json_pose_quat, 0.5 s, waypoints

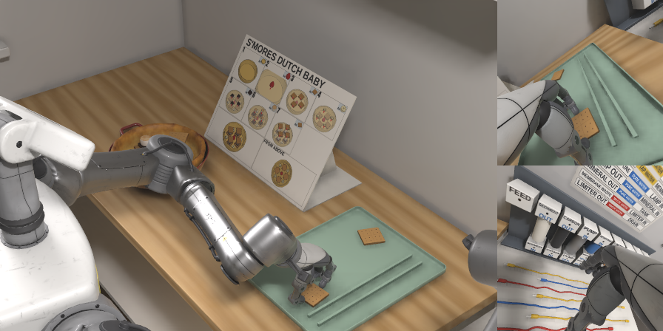R 713 -410 237, 0 0 -100, 97 -26 0, 104, tips 9 -10 133, 25 112 135, 7 113 135, -11 113 131. L 599 45 10, 0 0 -100, -97 -26 0, 28, tips 14 -20 124, 17 -82 124, 7 -47 79, -11 -44 70. Base. Camera -81 -942 1163, 39 72 -57, 87 -48 -1
{"right": {"position": [0.713, -0.410, 0.237], "rotation": [0.002, -0.793, -0.609, 0.000], "gripper": 0.104, "thumb": [0.009, -0.010, 0.133], "index": [0.025, 0.112, 0.135], "middle": [0.007, 0.113, 0.135], "ring": [-0.011, 0.113, 0.131]}, "left": {"position": [0.599, 0.045, 0.010], "rotation": [0.002, -0.794, 0.608, 0.000], "gripper": 0.028, "thumb": [0.014, -0.020, 0.124], "index": [0.017, -0.082, 0.124], "middle": [0.007, -0.047, 0.079], "ring": [-0.011, -0.044, 0.070]}, "base": [0.000, 0.000, 0.000]}

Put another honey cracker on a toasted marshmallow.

{"right": {"position": [0.714, -0.410, 0.237]}, "left": {"position": [0.598, 0.044, 0.022], "gripper": 0.024, "thumb": [0.014, -0.022, 0.123], "index": [0.017, -0.077, 0.123], "middle": [0.007, -0.047, 0.073], "ring": [-0.011, -0.045, 0.064]}}
